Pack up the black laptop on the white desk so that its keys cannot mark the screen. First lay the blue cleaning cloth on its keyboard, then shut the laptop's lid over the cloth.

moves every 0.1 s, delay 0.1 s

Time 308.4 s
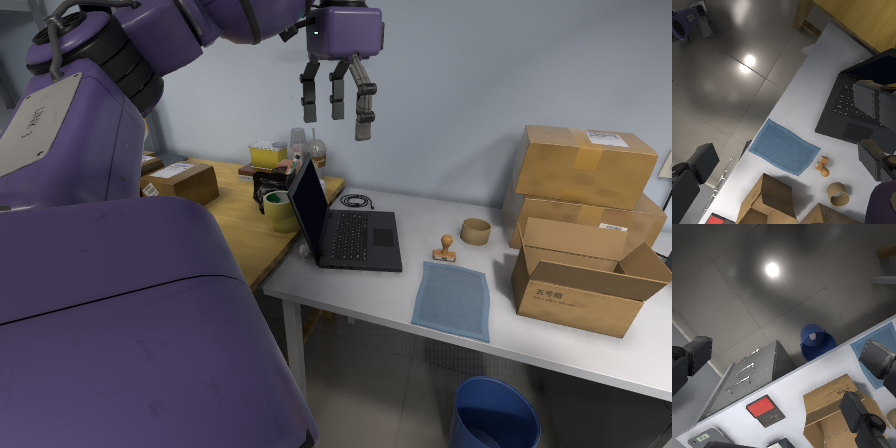C529 R583534296500600500457500590128e588491214 L501535386500600500457500590128e436511348

hold
R500502500 L500502500
R500506500e506514503 L500506500e500505500
R501512500e509526505 L501511500e501511501
R502518501e510531505 L501517501e502517501
R501522501e509532505 L501521501e501520501
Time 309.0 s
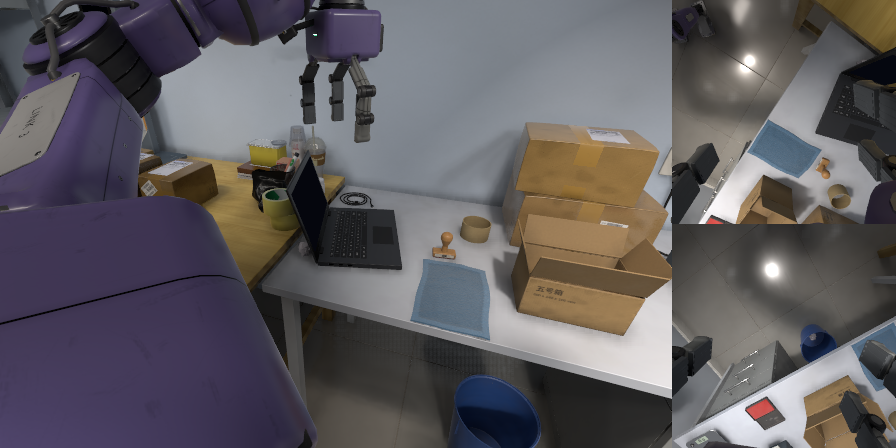C529 R583535295500600500457500590128e590494214 L500535386500600500457500590128e435510347

R500526500e510535505 L500525500e499522501
R500526500e510534505 L500526500e499521500
R500524500500500501500e508532505 L500524500500500501500e500521501
R500522500e507529505 L500521500e501521501
R500521500e507527505 L501521500e501521501
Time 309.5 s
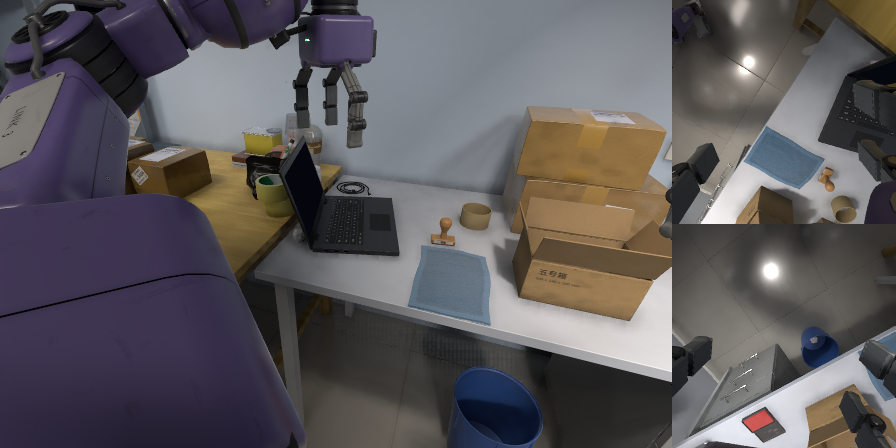C529 R580537294499600500457500590128e592501215 L497537384499600500457500590128e431510346

R500519500e506526505 L500519500e501520501
R500519500e506526505 L500520500e500520500
R500521500e506527505 L500521500e500521500
R500522500e507528505 L500521500e501521500
R500521500e507528506 L500521500e501521500
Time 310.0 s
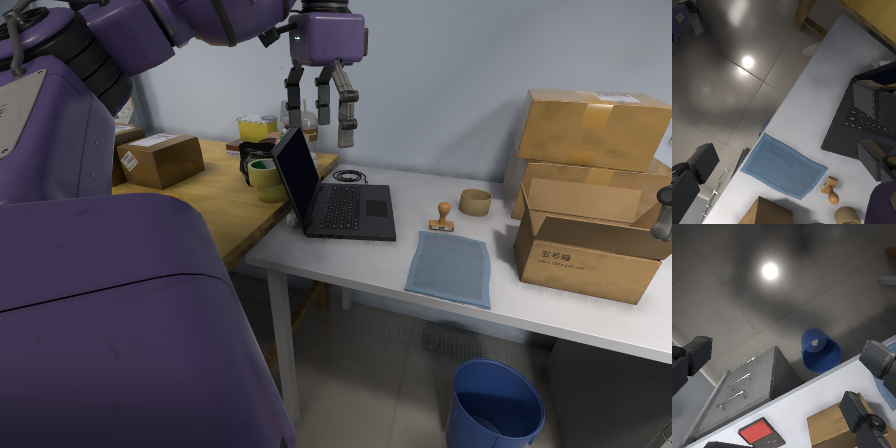C529 R576536293499600500457500590128e593504216 L494536383499600500457499590128e428509345

R500520500e506527506 L500520500e501521500
R500519500e506527506 L500519500e502521500
R500521500e507529506 L500521500e501522500
R500520500e506527506 L500520500e501521500
R500519500e506526506 L500519500e501520499
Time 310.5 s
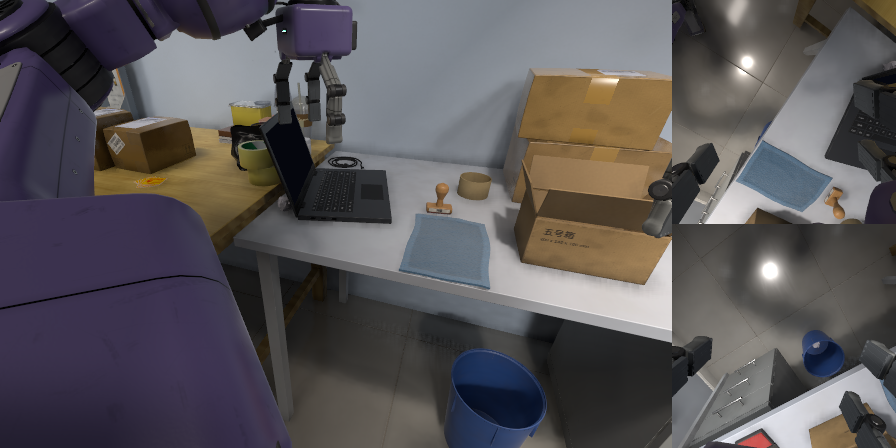C529 R572534291499600500457500590128e593506216 L490534381499600500457499590128e424507342

R499519499e506525506 L499519500e501521499
R499518500e505522505 L499518500e501522499
R499513500e504517504 L499514500500500499500e502521500
R499508499500500499500e502511503 L499508499e501514500
R499502499
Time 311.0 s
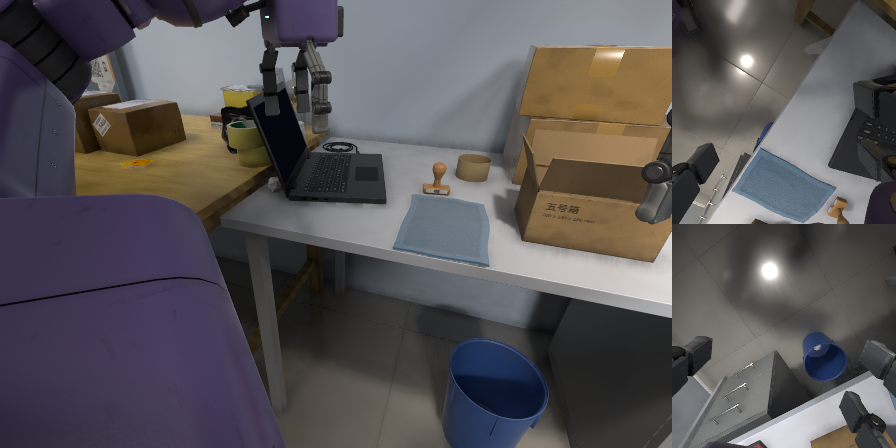C529 R568530289500600500457500590128e591505217 L485530379500600500457500590128e421505340

L499501499
L499501500
hold
hold
L505503499500502500496
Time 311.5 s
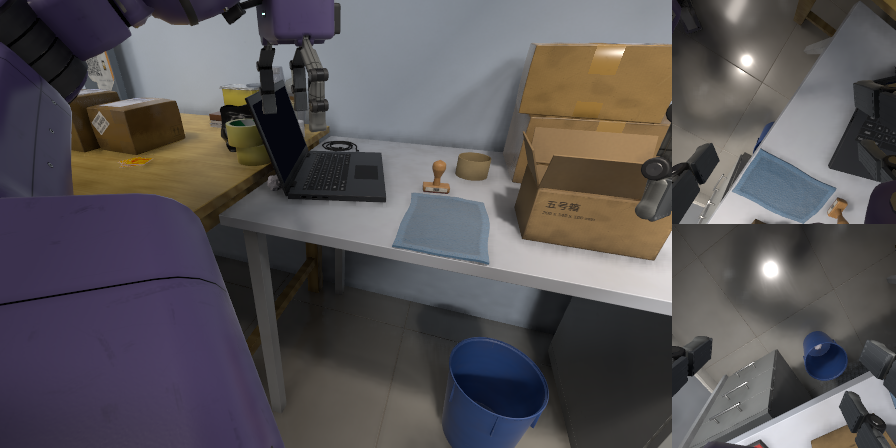C529 R567529288500600500457500590128e591506217 L485530378500600500457500590128e420506340

L511505498500504500483
L521509498500508500500e514508510
L529512497500511500465e521511514
L538515495499514500500e528513517
L543516494500517500460e532515518
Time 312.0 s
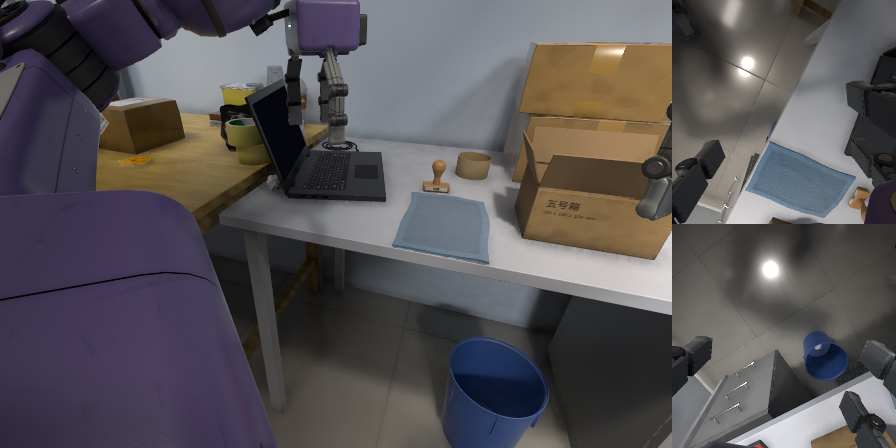C529 R567529288500600500457500590128e591505217 L495534377500600500470500595112e426509344

L546518494500518500473e534514516
L546518493500517500476e535509513
L546518493500517500500e534507510
L545517494500518500472
L542518495500517500500
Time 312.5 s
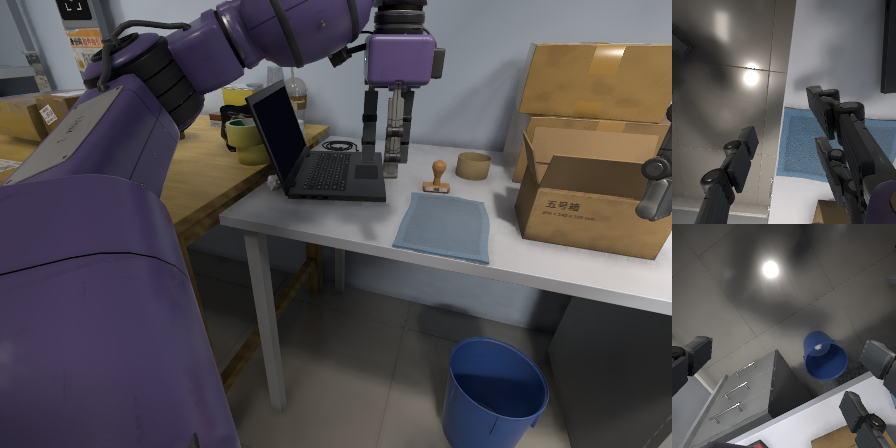C529 R567529288500600500457500590128e591506217 L521544374499600500504501600055e445515352

L539519494500517499474
L534520495500517499500
L529522496501515499500
L524531497501509499500
L519540497
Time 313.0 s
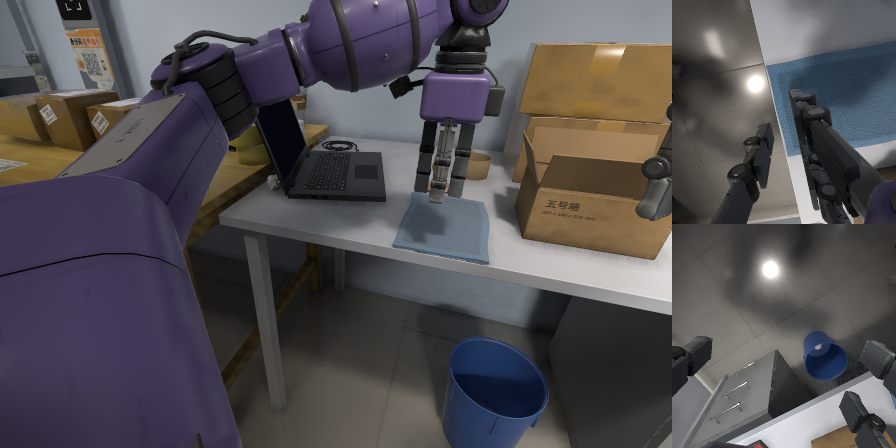C529 R567529288500600500457500590128e591506217 L540555371500600500534500594024e461517354

L511541499
L503536500
L499525500
L499515500
L500507500
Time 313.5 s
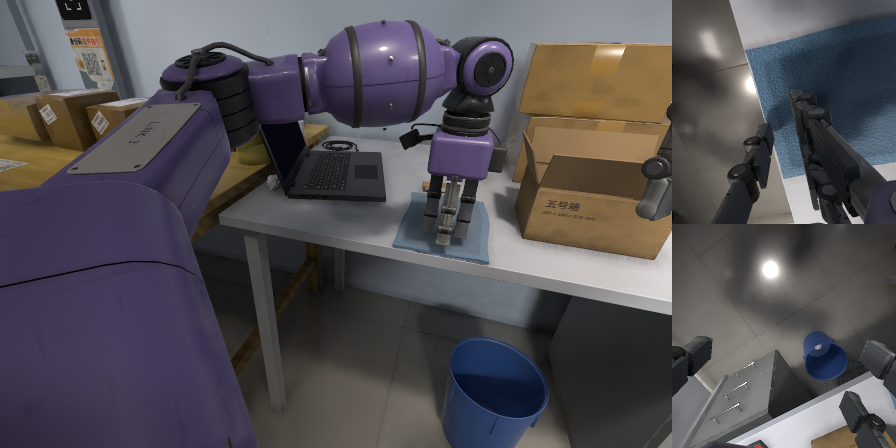C529 R567529288500600500457500590128e591506217 L544573370500600500535500594024e462520355

hold
hold
L500500500
L500502499
L499504498
L499505499
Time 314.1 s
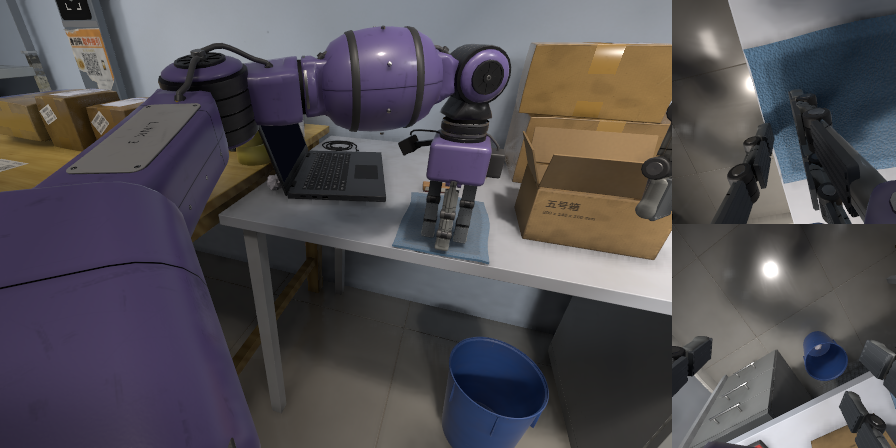C529 R567529288500600500457500590128e591506217 L544575370500600500534500594024e462520355

L500505500
L500506500
L500506500
L500506500
L500500500
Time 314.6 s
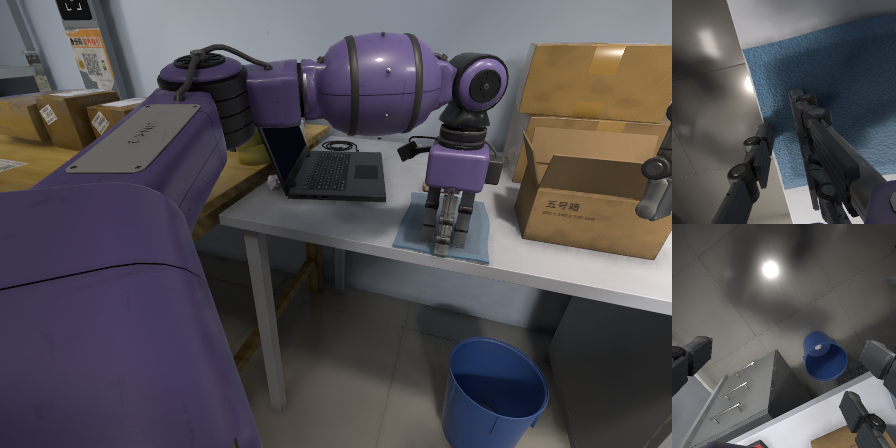C529 R567529288500600500457500590128e592506217 L544577370500600500534500594024e461520355

hold
hold
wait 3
L500502500
L500503500500500500490
L500503500500500500490
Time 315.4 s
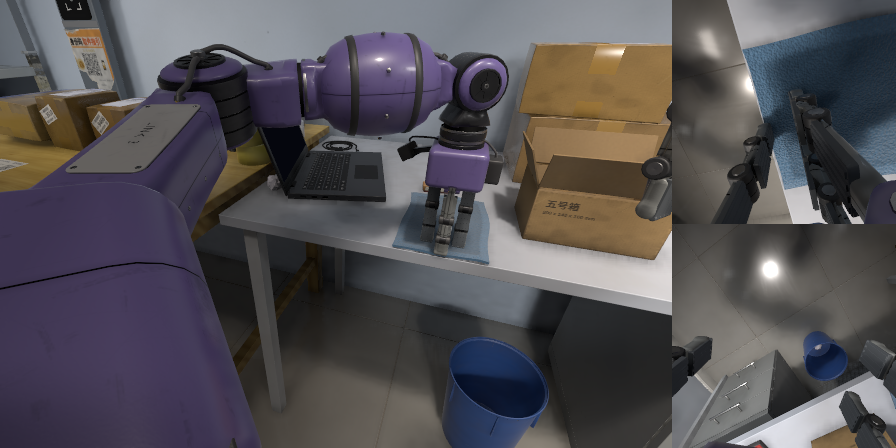C529 R567529288500600500457500590128e592506217 L544577370500600500534500594024e461520355

L500504500499500501490
hold
L500504500500500500492
L500503500500500500493
hold
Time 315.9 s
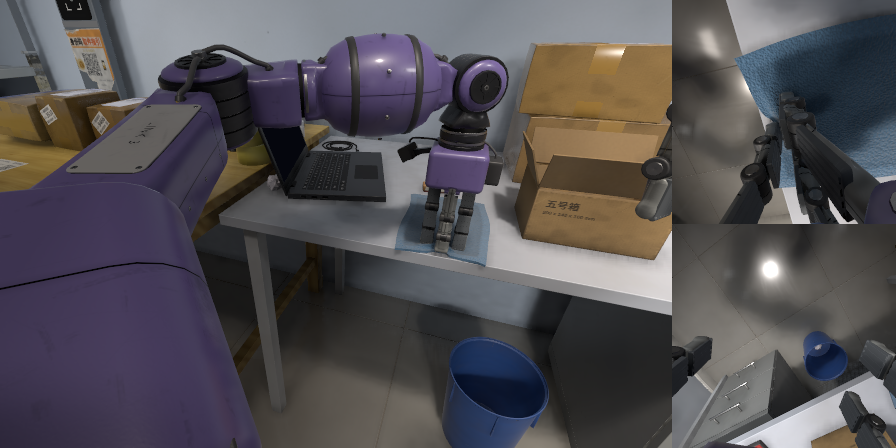C529 R567529288500600500457500590128e592506217 L544578370500600500534500594003e461520355

L500502500500500500495
hold
hold
hold
L500496500
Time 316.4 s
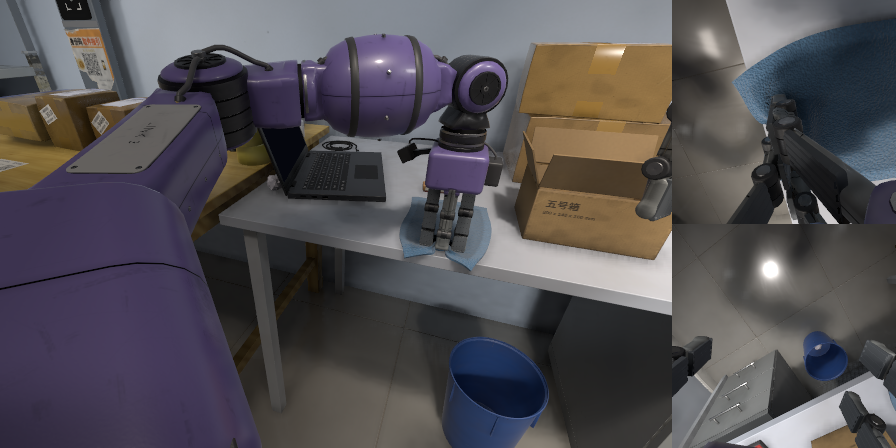C529 R567529288500600500457500590128e591506217 L544578370500600500534500594000e461520355

L500491500
L500483501
L501475502501500500500
L502464503502500500500
L502455503502500499500
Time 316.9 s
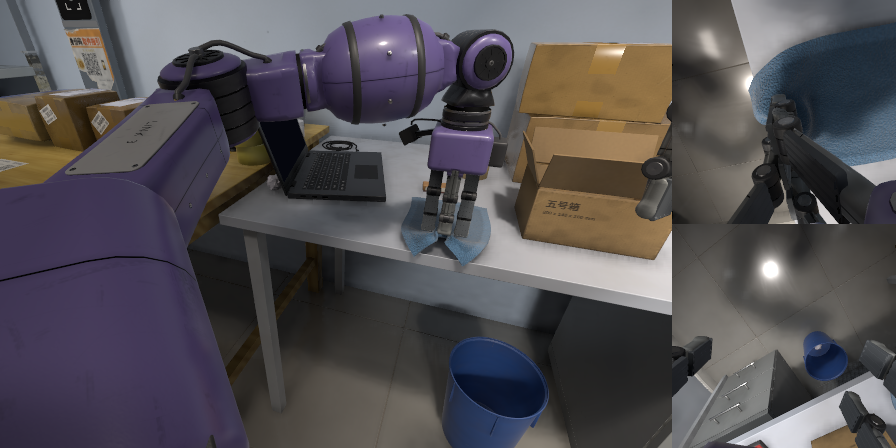C529 R567529288500600500457500590128e591506217 L544569371500600501534499594000e462519355

L501450504502500499500
L501448505503500499500
L502447505503500499500
L500449505503500500500
L498460505503500500500e511484494
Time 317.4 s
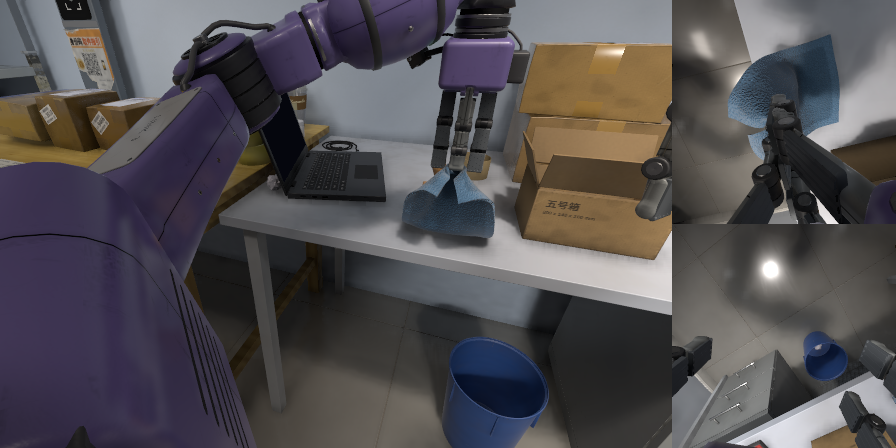C529 R567529288500600500457500590128e591506217 L545540373503600505534494594000e468515353

L496471506e502481493
L494476507502500499500e497479493
L493477507502500499500e496481493
L489477510502499500500e496483493
L483477513502497500500e493482493
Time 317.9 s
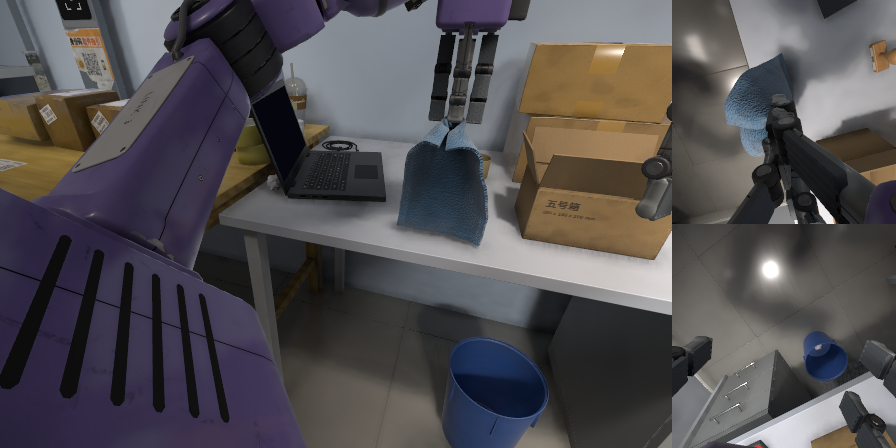C529 R567529288500600500457500590128e591506217 L542525377503600509534491593000e470505350

L479477516502496500500e488481491
L471479520502495500500e485484492
L464483524501493500500e481488493
L458490527501492500500e477492495
L455494528501492500500e475496496
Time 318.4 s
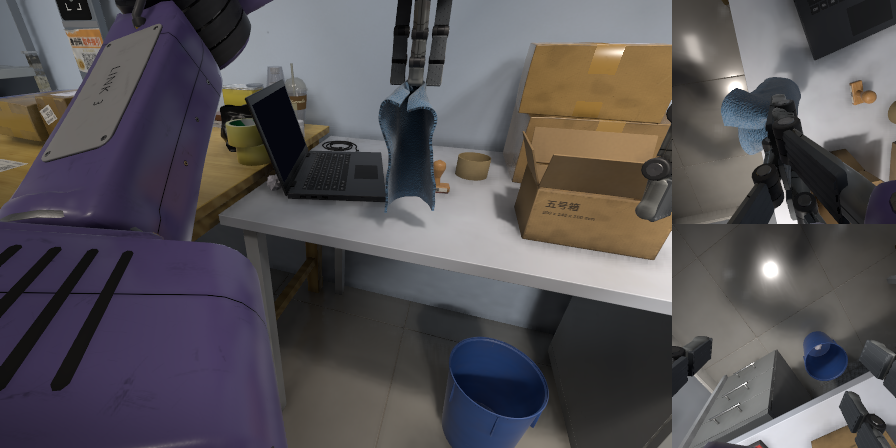C529 R567529288500600500457500590128e591506217 L526514387503599511525488596000e463497346

L454497528501493500500e477499496
L454498529501493501500e481499496
L457498527501493501500e485498496
L462498524501494501500e488495494
L471498518501496501500e492493494
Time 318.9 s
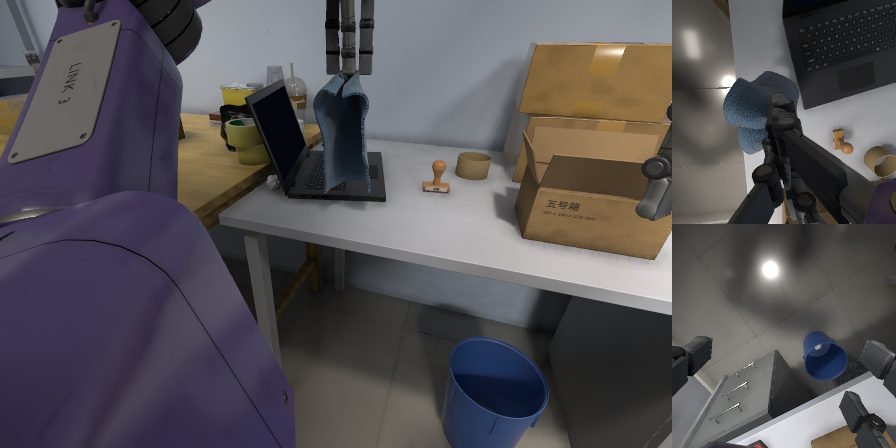C529 R567529288500600500457500590128e591506217 L502512402503599512512487598000e451496344

L481498511501497501500e496493495
L491499506e498495496
L497500502e500498498
L500500501501500501500
L500500500
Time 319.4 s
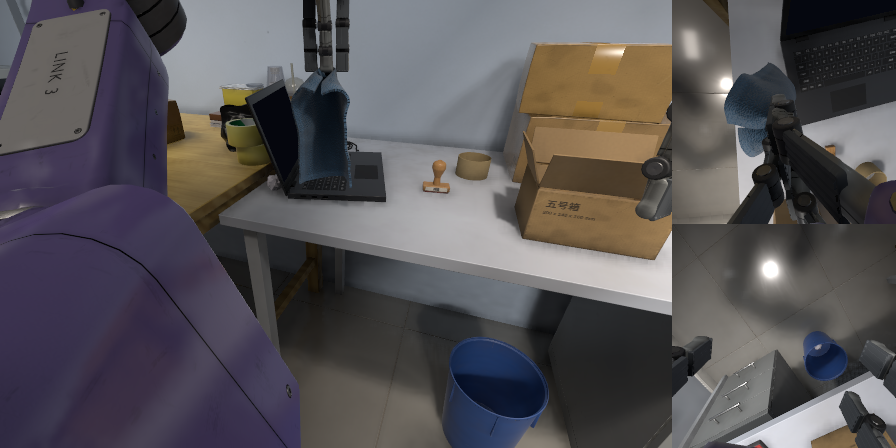C529 R567529288500600500457500590128e591505217 L494512407502599513509487599000e449493342

hold
hold
hold
hold
hold
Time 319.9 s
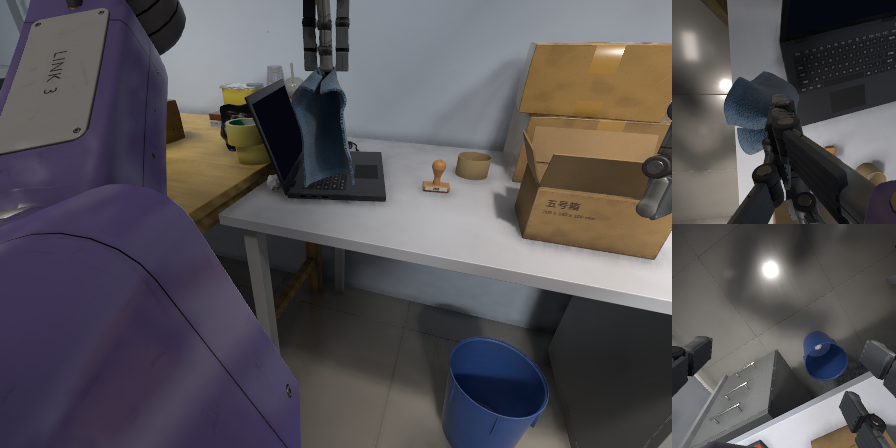C529 R567529288500600500457500590128e591505217 L494511407501599514509486599000e448493342

hold
hold
hold
hold
hold
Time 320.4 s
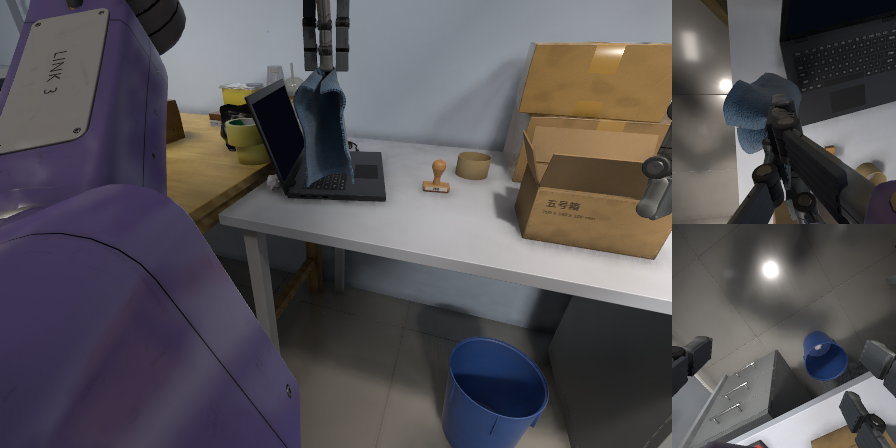C529 R567529288500600500457500590128e591505217 L494511407501599514509486599000e448493342

hold
hold
hold
hold
hold
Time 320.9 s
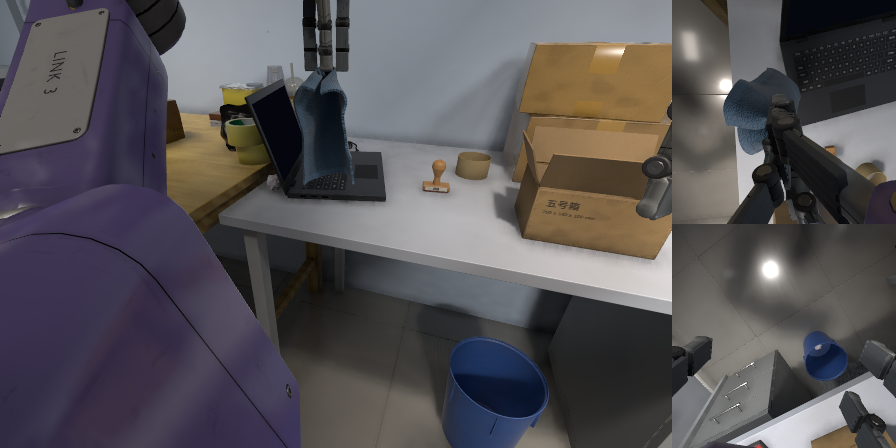C529 R567529288500600500457500590128e591505217 L494511407501599514509486599000e448493342

L501504504501500500500
L501510509502500500500e498500500
L502518517503500500500e497499498
L502524523505500499500e496500499
L502529527507499499500e494505502
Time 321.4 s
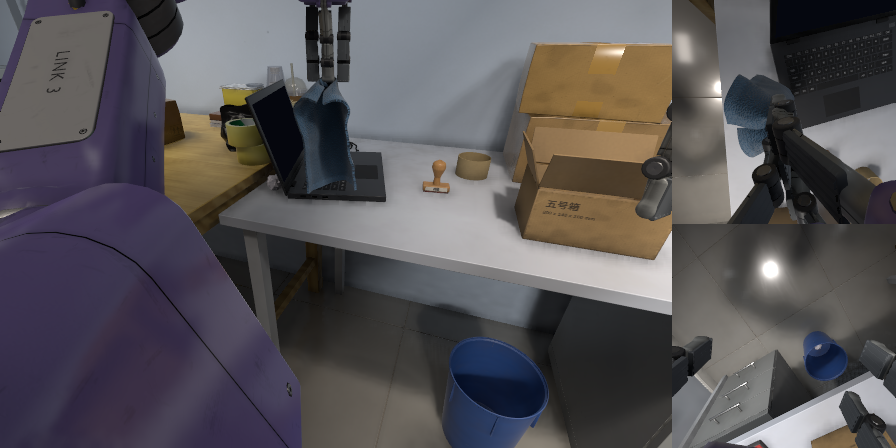C529 R567529288500600500457500590128e591506217 L495518412501598517509483598000e448494342

L502530530508499499500e495510505
L502530531508500499500
L503530530508500499500
L503530530508500499500
L503530530508500499500
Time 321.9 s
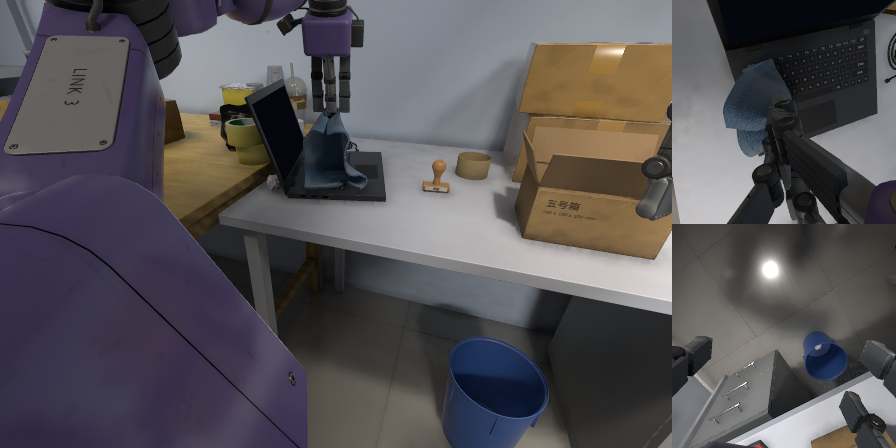C529 R567529288500600500457500590128e591506217 L496534428503595531508469595000e446499344

L503530531508500500500
L503530531508500500500
L503530531508500499500
L502529530508500499500
L502527529508500499500
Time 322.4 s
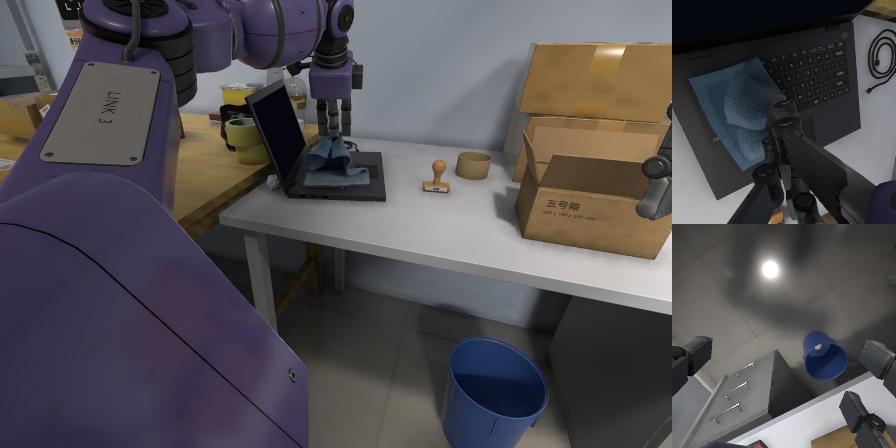C529 R567529288500600500457500590128e591506217 L498551445504590544508456590000e448506349

L503524528508500499500
L502518525507500500500
L502514522506500500500
L502510521505500499500
L502509521505500499500
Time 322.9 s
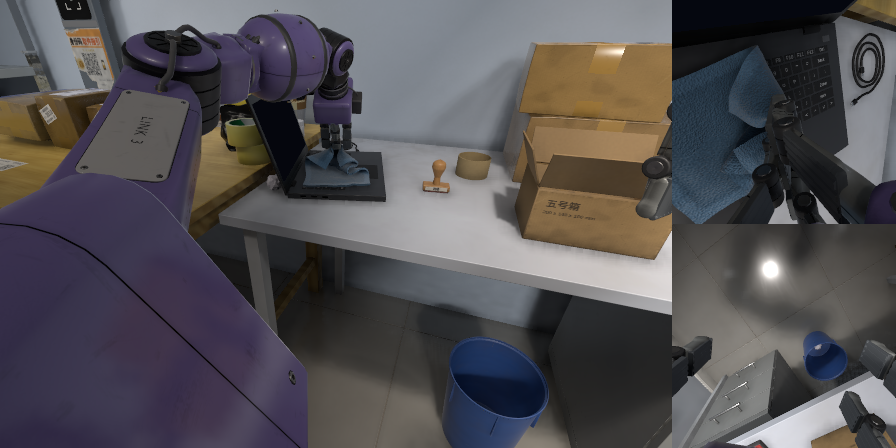C529 R567529288500600500457500590128e591506217 L499562459504584554508446584000e452515353

L502509521505500500500
L502508521505500500500
L502508521505499499500
L502508520505500499500
L502507517505500500500
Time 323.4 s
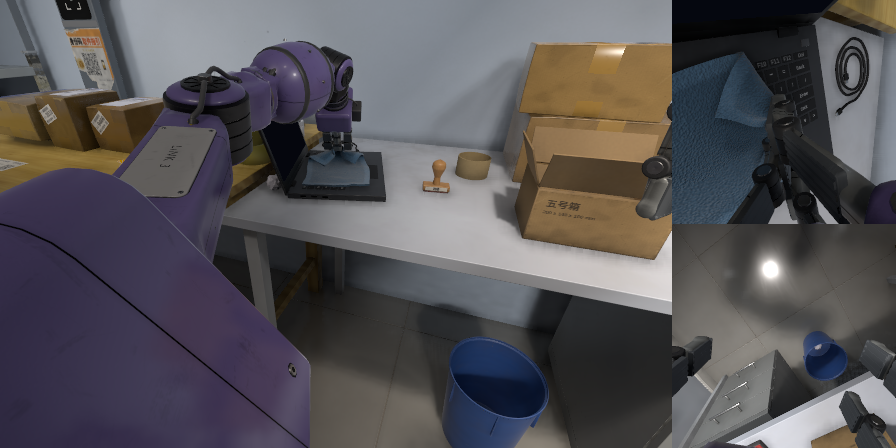C529 R567529288500600500457500590128e591506217 L500567470505579560507439579000e459526357

L501505513504500500530
L501503507
hold
hold
hold
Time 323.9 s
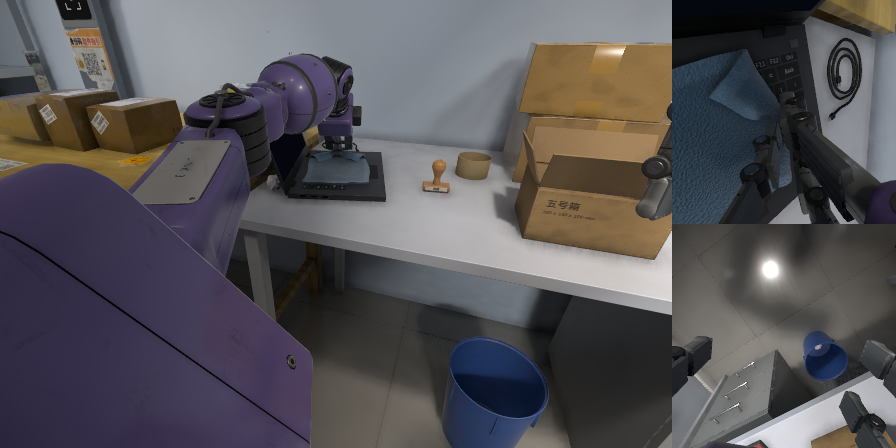C529 R567529288500600500457500590128e591506217 L500569475506577564507436577017e464531358

hold
hold
hold
L500500503502500500500
L501500508504500500500
L502499514508500499500
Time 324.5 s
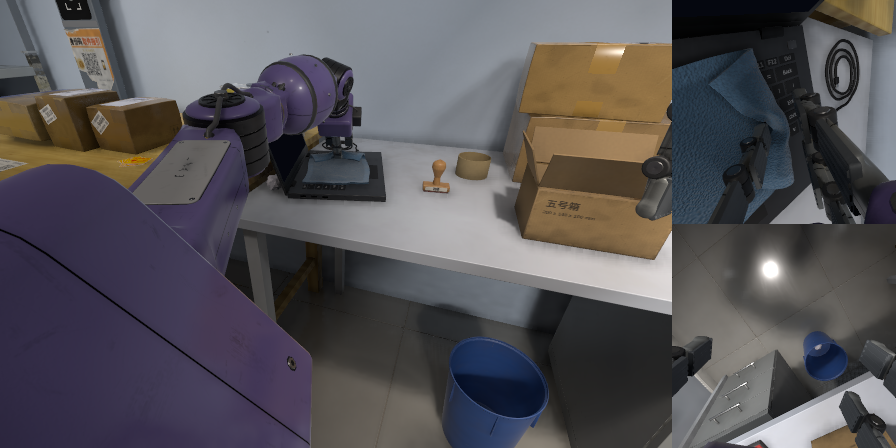C529 R567529288500600500457500590128e591506217 L500569476505575565507434575030e464531358

L502498518511500498500
L501493516512498498500
L501487509509496496500
L499476492502492493500
L497467475495489491500
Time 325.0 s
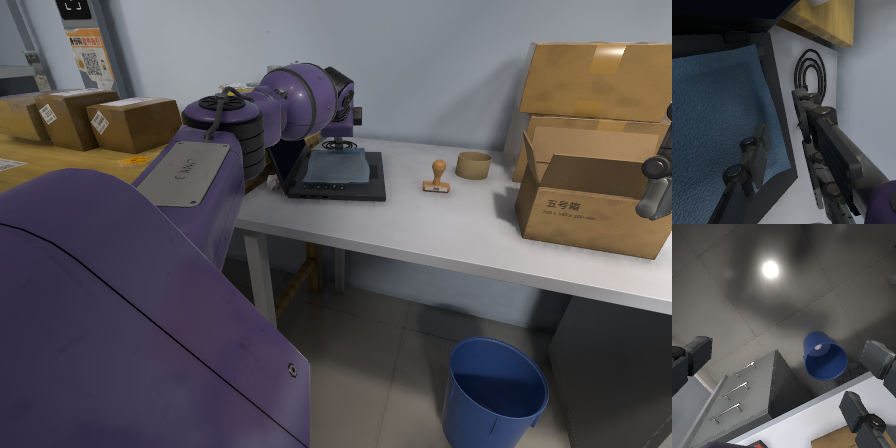C529 R567529288500600500457500590128e591505217 L501565482506563577500423564030e463532358

L495461467492488490500
L494463467491488490500
L493469470491488490500
L491474473491487489503
L489478476491487489500
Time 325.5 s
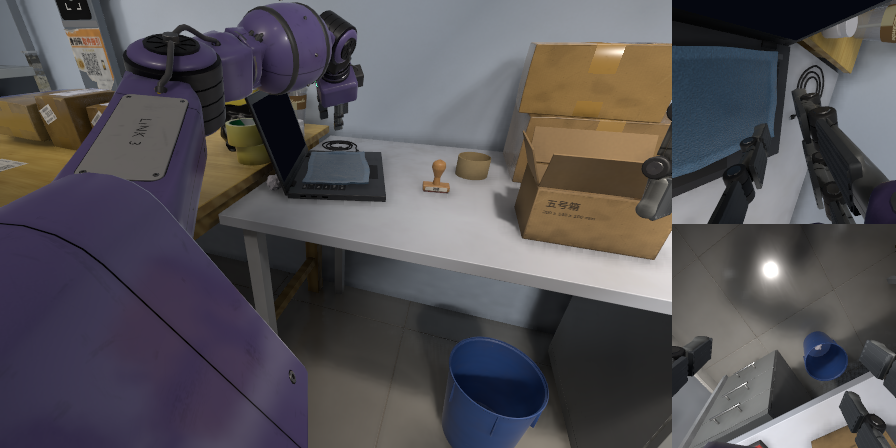C529 R567529288500600500457500590128e591506217 L498546466501573569470435570030e453515353

L488480479490488489504
L487482479490488490500
L487483479491488490505
L486482479491488489500
L486482480491488489500
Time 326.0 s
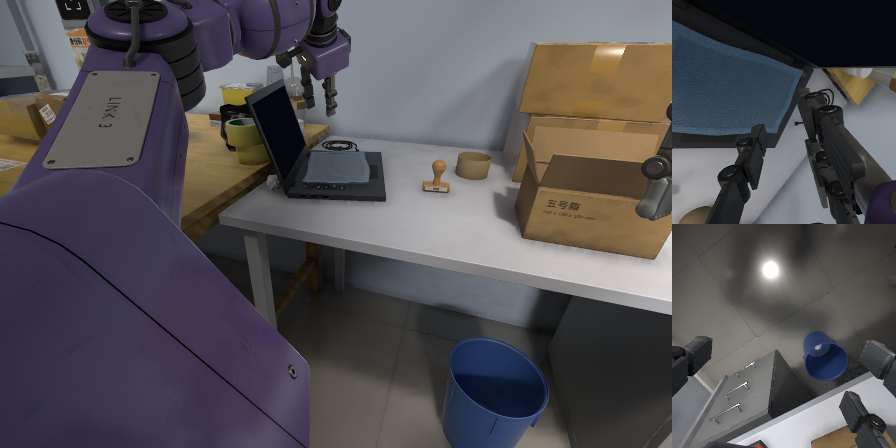C529 R567529288500600500457500590128e591506217 L491535454502582557442455568036e449508350

L486482480491487490500
L486483480491487490503
L486483480491488490500
L485483481491488490500
L484485482492488490500
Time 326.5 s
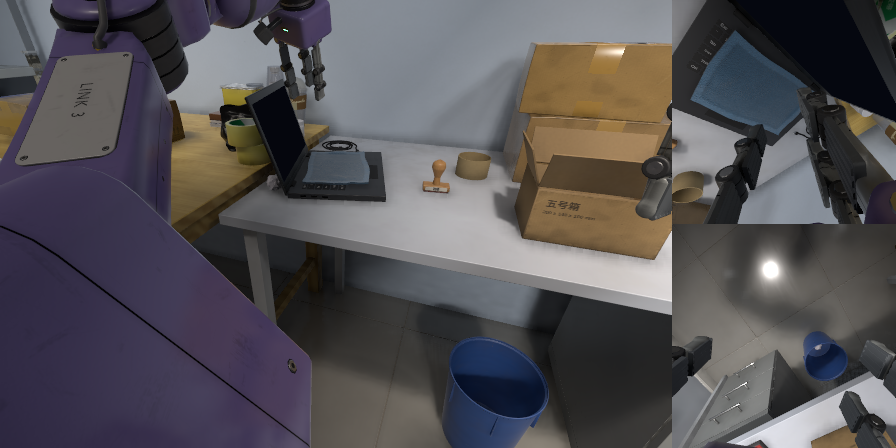C529 R567529288500600500457500590128e591506217 L484525443508590543420479557039e446503347

L484487483492488490503
L481488483491488490500
L478489483491488490500
L472492483491487490500
L467494483491487490500
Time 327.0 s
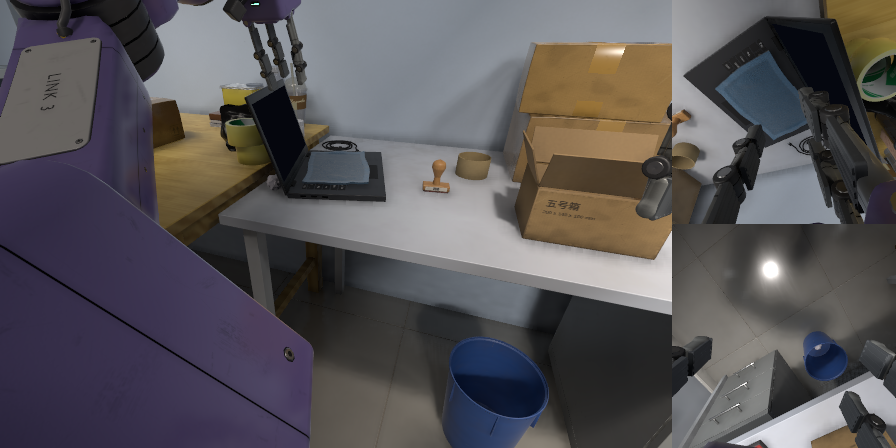C529 R567529288500600500457500590128e591506217 L473518434517593532407504538042e441500343

L464496485492488490500
L464499487492488490500
L467500489492489491500
L472500491493491493500
L481500494495494495500
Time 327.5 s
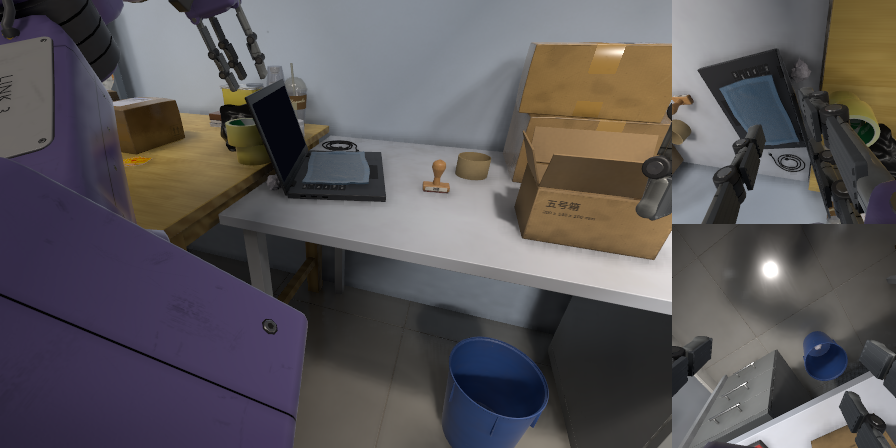C529 R567529288500600500457500590128e592506217 L454517427529593523405526514042e431500339

L488500496497497497500
hold
L498501499500499501500
hold
L500500500500500500500
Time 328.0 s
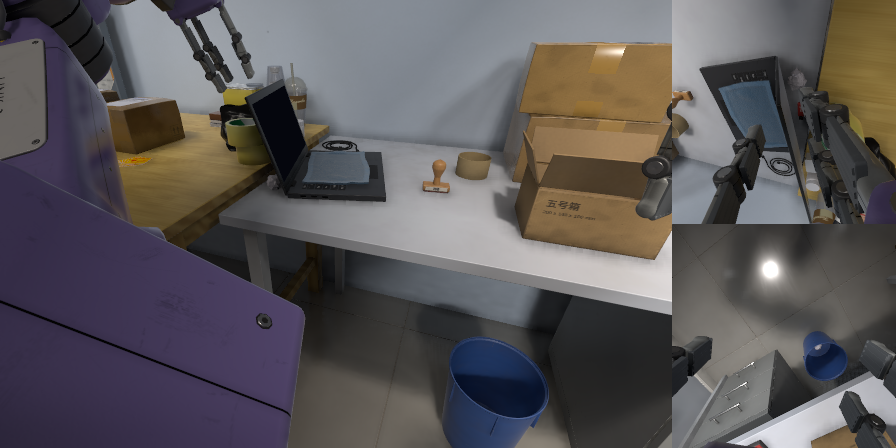C529 R567529288500600500457500590128e591506217 L449517425531593521405530508042e430501338

hold
hold
L502504502
L503509504
L506517507
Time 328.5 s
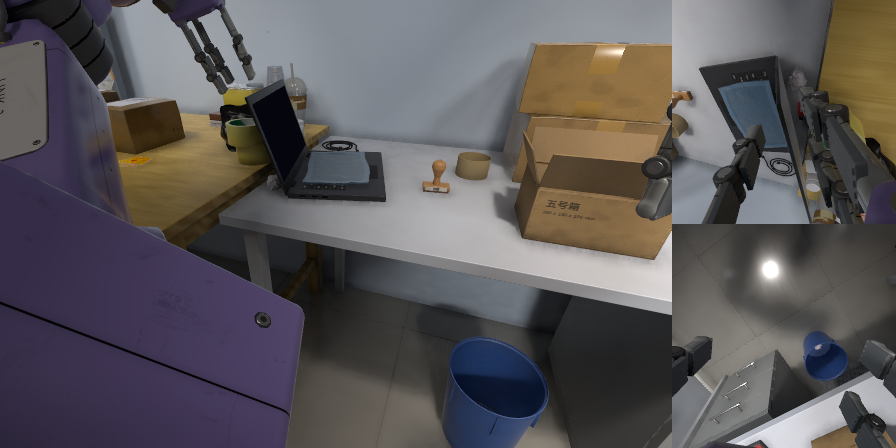C529 R567529288500600500457500590128e591506217 L450518426532592521405531508042e430501339

L508523510
L510528512
L511529513
L511529513
L510529513
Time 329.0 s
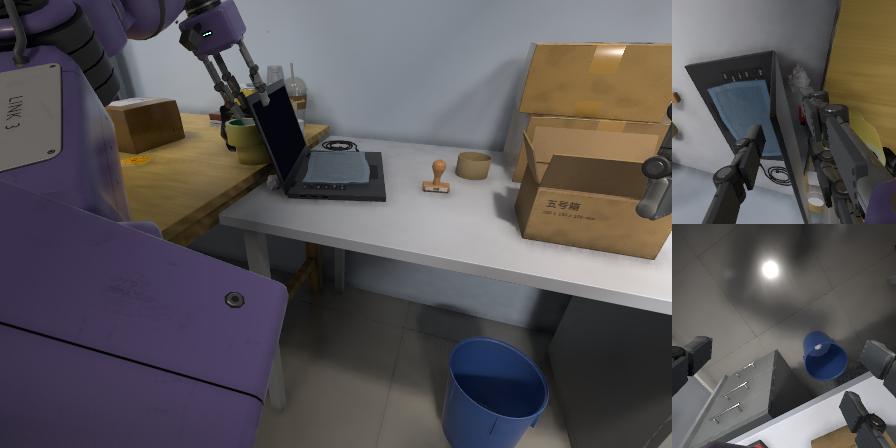C529 R567529288500600500457500590128e591506217 L455532432532592521405531508042e428507341

L510528512
L509526511500500500460
L507519508500500500460
L504511505501500500460
L501504502
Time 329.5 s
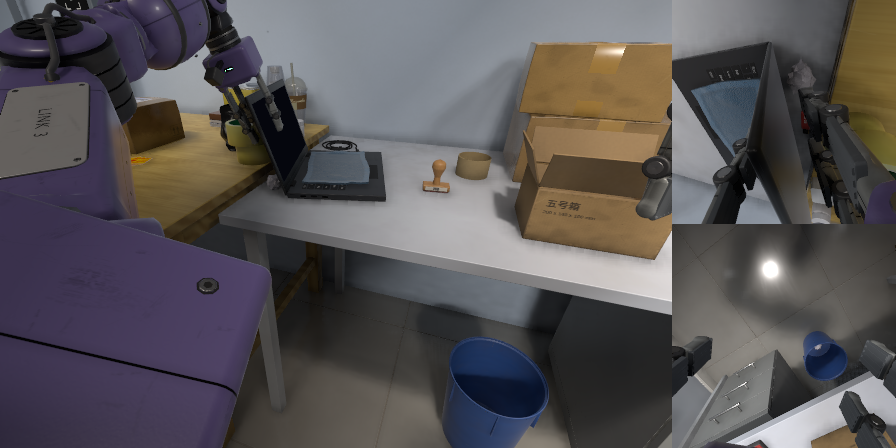C529 R567529288500600500457500590128e591506217 L460545437532592521405531508042e430512344

L500501500
L500500500500500500467
hold
hold
hold
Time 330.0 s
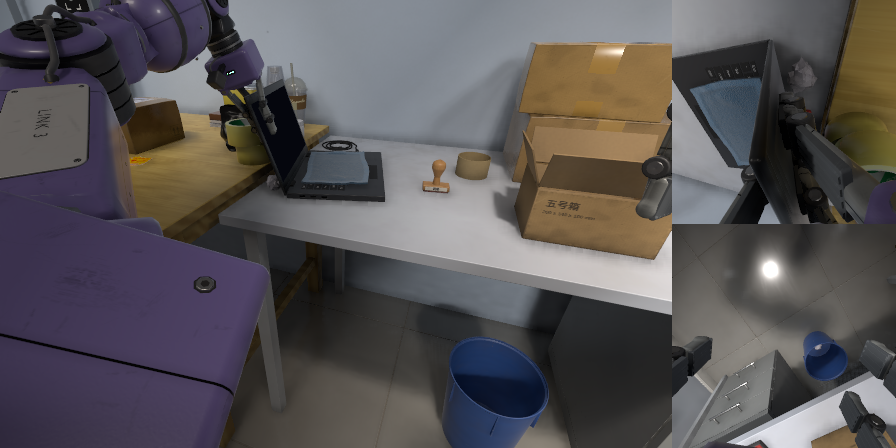C529 R567529288500600500457500590128e591506217 L460546438532592522405531508006e430512344

hold
L499500500500500502500
L500500500500500505500
L502499500500500509500
L506498499501500513500
L512498499502500519500
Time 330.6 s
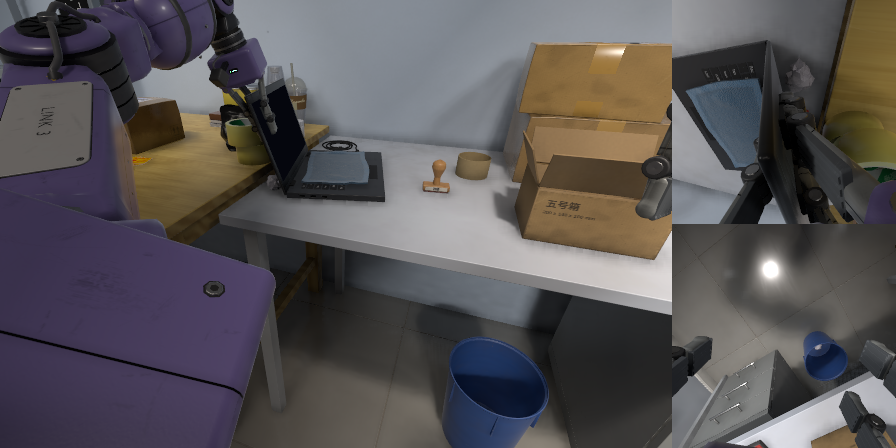C529 R567529288500600500457500590128e592506217 L461545438528594522404526508006e431511344

L517498498502501524500
L519498498502501525500
L520499498502501525500
L521500498502501525500
L522502498502501525500
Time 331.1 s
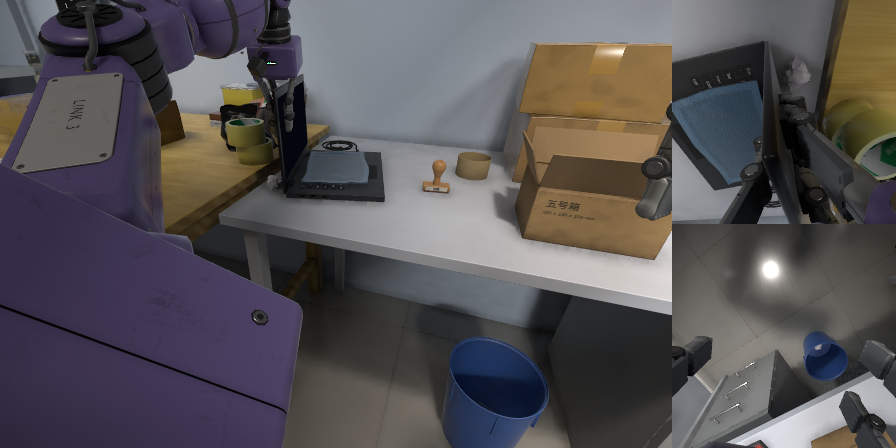C529 R567529288500600500457500590128e592506217 L471543437497597524400495508007e440509347

L522504498502501525500
L521506498501501525500
L520508498501501524500
L519509498501500524500
L518509497501500523500e538520510
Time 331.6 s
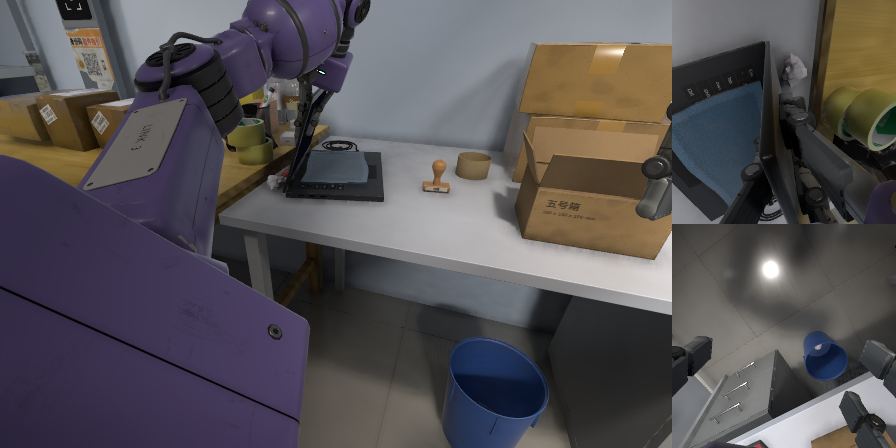C529 R567529288500600500457500590128e591506217 L483545436464589528408461508006e456518355

L517510497501500522500e533509505
L515508497501500521500e531501502
L514508497501500520500e529500501
L511507498501500518500e527500501
L506505499500500514500
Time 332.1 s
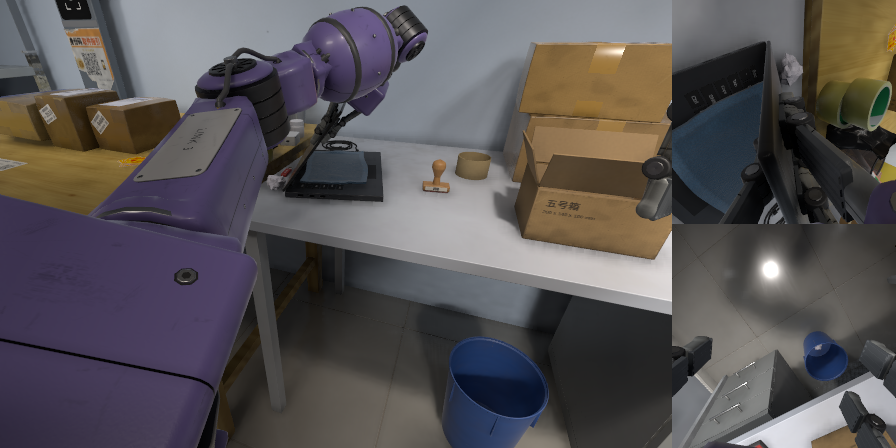C529 R567529288500600500457500590128e591506217 L493550435441575530423437506006e471522357

L502502499500500510536
hold
hold
hold
hold
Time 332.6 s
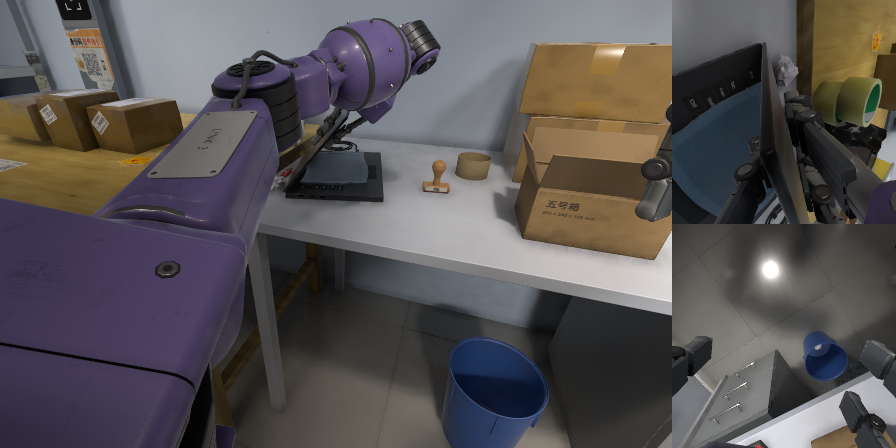C529 R567529288500600500457500590128e592506217 L494551435435570530428431506023e475522357

L501501500
hold
hold
hold
hold
L504497499500500499500
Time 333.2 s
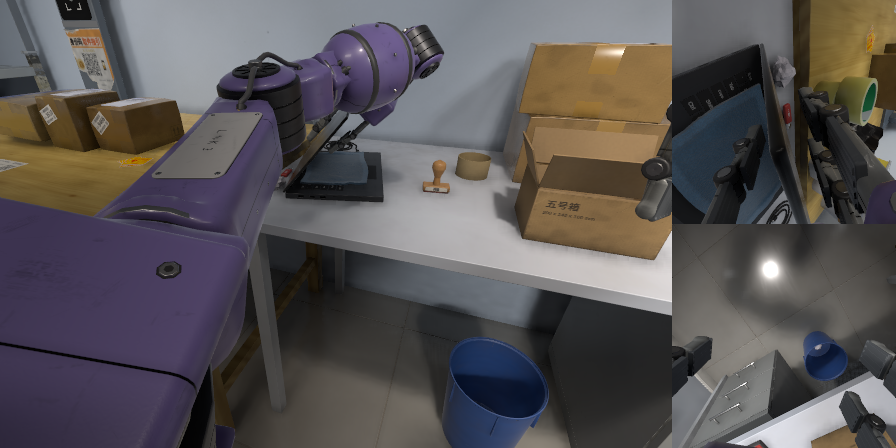C529 R567529288500600500457500590128e591506217 L494551435433568530430429506042e476522358

L509493498e508493498
L516488496500500498500e514487497
L522483495500500496500e517485495
L526481494500500495500e522486495
L527484494499500495500e523488493
